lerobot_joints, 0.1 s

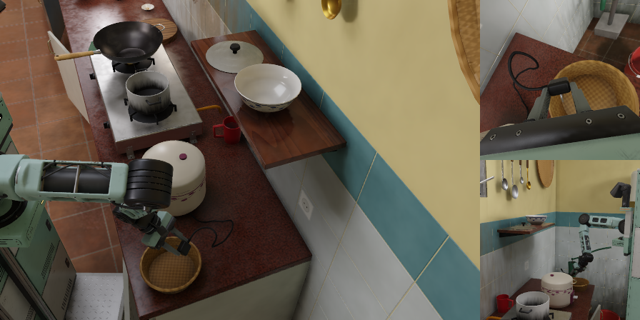R joints 6 82 27 125 -154 72 0, 635 -15 913, 63 -9 -77, -41 -88 -23, 39. Torso joints 935. Camera 764 -743 2100, 4 68 -73, 100 -1 5
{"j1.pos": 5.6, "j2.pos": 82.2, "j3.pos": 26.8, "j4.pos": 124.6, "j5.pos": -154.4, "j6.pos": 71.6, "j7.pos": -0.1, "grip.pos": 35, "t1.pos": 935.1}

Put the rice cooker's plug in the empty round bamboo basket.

{"j1.pos": 5.7, "j2.pos": 88.6, "j3.pos": 25.2, "j4.pos": 123.9, "j5.pos": -156.4, "j6.pos": 76.3, "j7.pos": 3.2, "grip.pos": 26, "t1.pos": 937.6}
